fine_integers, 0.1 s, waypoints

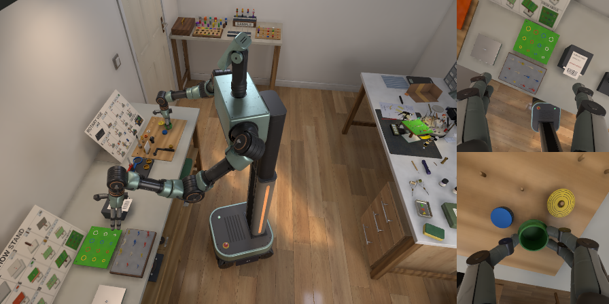R 401 -582 45, 0 -2 -100, -2 -100 2, 40, tips 0 -29 145, 12 29 147, -12 29 146. L 655 237 324, 29 0 -96, 0 -100 0, 126, tips 0 75 145, 12 -74 147, -12 -74 147. Base. Camera 324 923 1384, -16 -64 -75, -97 24 0
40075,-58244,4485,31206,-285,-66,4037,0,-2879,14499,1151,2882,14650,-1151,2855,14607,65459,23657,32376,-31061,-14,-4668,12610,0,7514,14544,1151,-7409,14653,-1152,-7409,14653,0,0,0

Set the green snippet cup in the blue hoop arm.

40079,-58241,4492,31224,-153,129,2595,0,-1633,14145,1151,1868,14380,-1152,1976,14438,65442,23667,32381,-31124,-13,-4425,12610,0,7516,14544,1151,-7410,14652,-1152,-7410,14652,-53,-56,-2
